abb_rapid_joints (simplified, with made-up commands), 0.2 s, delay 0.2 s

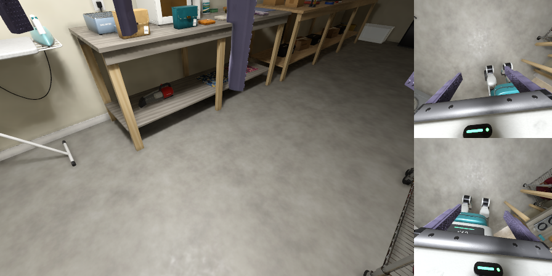R joints 156 21 -104 89 -30 104 -112, 296 -73 317, 0 0 -100, 0 -100 0, 128. L joints 160 23 -131 75 149 -106 36, 396 192 329, 0 0 -100, 0 -100 0, 128. Torso joints 214. Base. Head 5 41. Camera 154 8 371, 75 7 -66, 9 -100 0
T_ROB_R: MoveAbsJ [155.6,21.2,-103.8,88.7,-29.6,103.8,-112.5], v10, fine, tool0;
T_ROB_R: g_MoveTo 128.0;
T_ROB_L: MoveAbsJ [160.1,23.2,-131.3,74.9,148.7,-106.2,36.0], v10, fine, tool0;
T_ROB_L: g_MoveTo 128.0;
Set_torso [214.4];
Set_base [0.0,0.0,0.0];
Set_head [5.0,41.4];

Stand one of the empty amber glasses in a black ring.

T_ROB_R: MoveAbsJ [155.6,21.2,-103.8,88.7,-29.6,103.8,-112.4], v300, fine, tool0;
T_ROB_L: MoveAbsJ [160.3,23.3,-131.3,75.1,148.7,-106.1,36.1], v500, fine, tool0;
Set_base [103.4,-13.6,-14.2];
